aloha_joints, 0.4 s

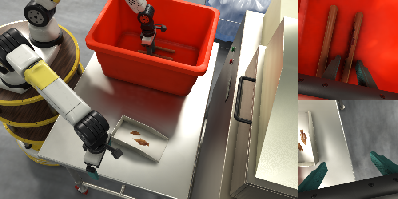R joints 23 37 -4 64 -6 75 -24, 642 -453 1047, 0 0 -100, 0 -100 0, 110. L joints 9 37 -4 104 -10 28 -5, 629 270 862, 16 0 -99, 0 -100 0, 40. Camera 865 -743 1982, -12 53 -84, 96 28 4
[0.165, 0.645, -0.064, 1.815, -0.174, 0.497, -0.080, 0.36, 0.400, 0.645, -0.065, 1.124, -0.108, 1.304, -0.424, 1.00]

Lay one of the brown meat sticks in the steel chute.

[0.166, 0.645, -0.064, 1.814, -0.174, 0.499, -0.081, 0.15, 0.400, 0.645, -0.065, 1.124, -0.108, 1.304, -0.424, 1.00]
